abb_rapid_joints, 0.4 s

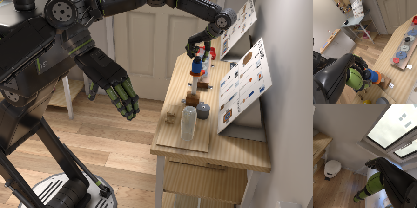R joints 104 53 -70 115 -102 97 -121, 461 -205 1203, 0 0 -100, 100 0 0, 96, tips 15 -12 123, 21 106 124, 4 106 125, -13 107 122, -28 104 102. L joints 107 42 -124 55 109 -116 173, 477 437 1036, 1 0 -100, 97 -25 0, 37, tips 15 -21 124, 23 -73 125, 6 -73 126, -10 -40 66, -21 -39 59. Torso joints 459. Base. Camera 786 -693 1623, -32 74 -59, 91 42 3
T_ROB_R: MoveAbsJ [104.5,52.8,-70.5,115.0,-101.7,96.7,-120.8], vmax, fine, tool0;
T_ROB_R: g_MoveTo 96.0;
T_ROB_R: Set_thumb [14.9,-12.0,123.1];
T_ROB_R: Set_index [21.1,105.6,124.2];
T_ROB_R: Set_middle [3.9,106.3,125.3];
T_ROB_R: Set_ring [-12.6,106.7,121.6];
T_ROB_R: Set_little [-28.1,104.4,102.2];
T_ROB_L: MoveAbsJ [107.1,41.5,-124.2,55.5,109.1,-115.7,173.1], vmax, fine, tool0;
T_ROB_L: g_MoveTo 37.3;
T_ROB_L: Set_thumb [15.1,-20.6,124.5];
T_ROB_L: Set_index [23.5,-72.7,125.5];
T_ROB_L: Set_middle [5.8,-73.0,125.7];
T_ROB_L: Set_ring [-10.2,-40.1,65.9];
T_ROB_L: Set_little [-21.5,-38.5,59.0];
Set_torso [459.2];
Set_base [0.0,0.0,0.0];

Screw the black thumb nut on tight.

T_ROB_L: MoveAbsJ [106.9,41.4,-124.1,55.1,109.0,-115.8,172.9], vmax, fine, tool0;
T_ROB_L: g_MoveTo 30.7;
T_ROB_L: Set_thumb [15.1,-24.6,124.5];
T_ROB_L: Set_index [23.5,-68.7,125.5];
T_ROB_L: Set_middle [5.8,-68.5,125.7];
T_ROB_L: Set_ring [-10.2,-40.1,66.1];
T_ROB_L: Set_little [-21.2,-38.5,59.1];
Set_base [-0.1,0.1,0.0];
